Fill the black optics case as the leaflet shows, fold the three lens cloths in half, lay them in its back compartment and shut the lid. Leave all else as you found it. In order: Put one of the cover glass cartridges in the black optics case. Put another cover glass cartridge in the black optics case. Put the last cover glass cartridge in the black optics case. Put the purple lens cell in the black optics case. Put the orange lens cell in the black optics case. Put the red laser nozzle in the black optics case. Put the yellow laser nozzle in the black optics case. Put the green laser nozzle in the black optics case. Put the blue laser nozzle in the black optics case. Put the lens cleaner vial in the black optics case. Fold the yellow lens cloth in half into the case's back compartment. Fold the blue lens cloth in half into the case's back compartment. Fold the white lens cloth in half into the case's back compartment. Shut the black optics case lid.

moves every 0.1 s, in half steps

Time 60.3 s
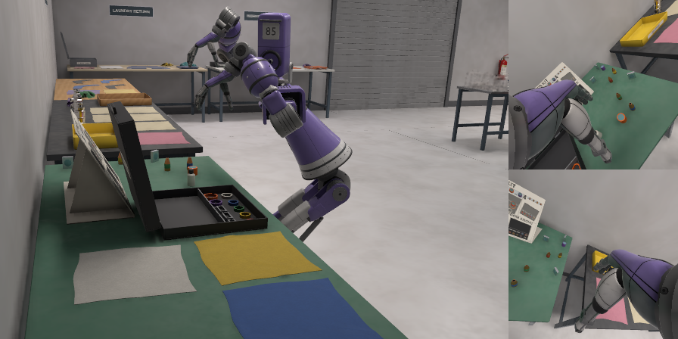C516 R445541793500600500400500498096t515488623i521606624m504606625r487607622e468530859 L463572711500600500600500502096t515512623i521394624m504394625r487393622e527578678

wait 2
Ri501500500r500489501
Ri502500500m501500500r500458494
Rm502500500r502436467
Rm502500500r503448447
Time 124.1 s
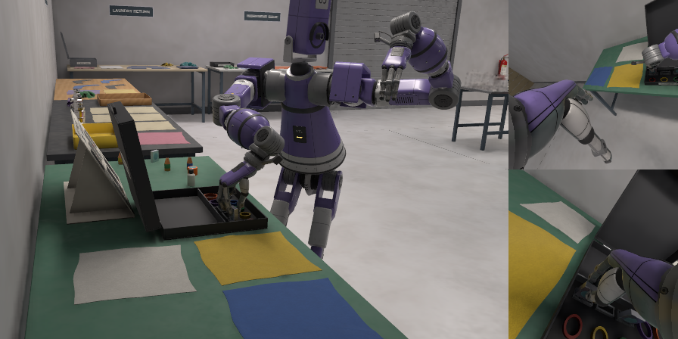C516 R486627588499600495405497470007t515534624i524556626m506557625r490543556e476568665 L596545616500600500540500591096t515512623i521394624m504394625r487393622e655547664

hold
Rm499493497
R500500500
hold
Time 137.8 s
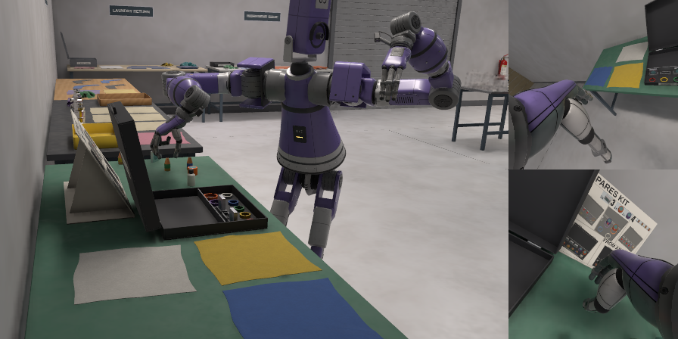C516 R424610674500600500402500478039t515520624i523574625m506574625r490540566e420557748 L596545616500600500540500591096t515512623i521394624m504394625r487393622e655547664

R452504568500516500500
R452504568500516500500
R452502568500514500500
R452502570502514500500
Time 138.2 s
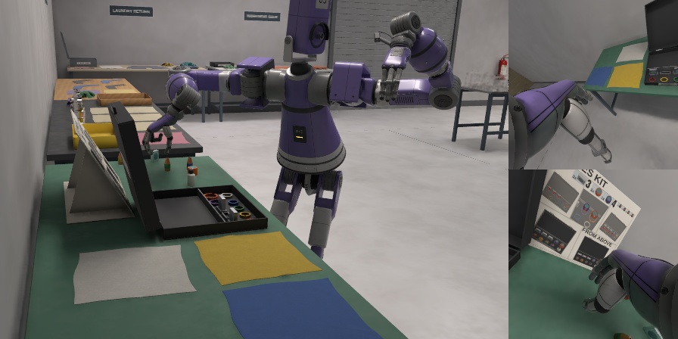C516 R414611688500600500401500489039t515520624i523574625m506574625r490540566e424554764 L596545616500600500540500591096t515512623i521394624m504394625r487393622e655547664

R452504570502516500500e524490563
R450504570500516500500e528494563
R452502568500516500500e530494561
R456502568500516500500e530492553
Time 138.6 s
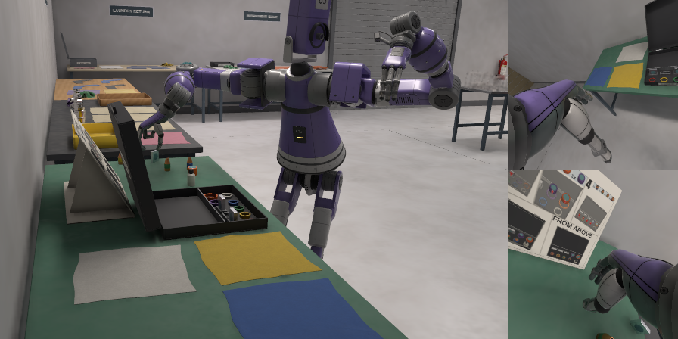C516 R403611703500600500400500501039t515520624i523574625m506574625r490540566e430552777 L596545616500600500540500591096t515512623i521394624m504394625r487393622e655547664

R462504569500516500500
R467502573500516502500
R477504577500516502500
R485504581500518500500
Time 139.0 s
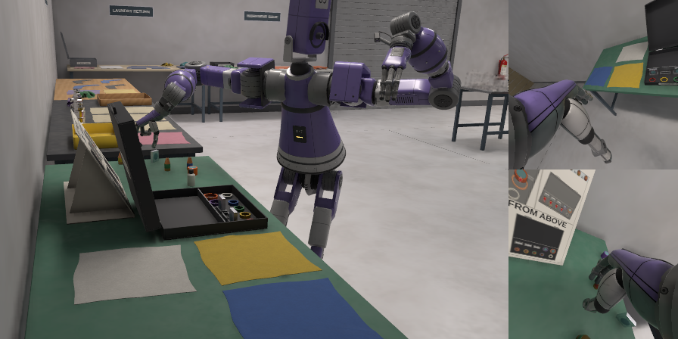C516 R397612719500600500401500513039t515520624i523574625m506574625r490540566e437550788 L596545616500600500540500591096t515512623i521394624m504394625r487393622e655547664

R493504578500518500500
R497504580500520500500e548494548
R499504584502520500500e550496546
R501502584502520500500
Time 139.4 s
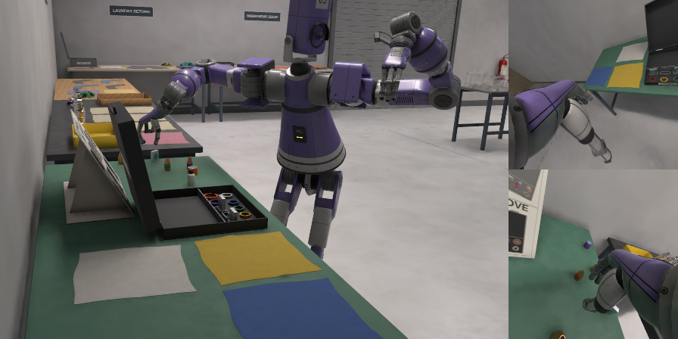C516 R396613737500600500404500527039t515520624i523574625m506574625r490540566e447548798 L596545616500600500540500591096t515512623i521394624m504394625r487393622e655547664

R501502584500518500500
R501504582500518500500
R499504586500520500500e553494532
R499506578500518500500e547498526
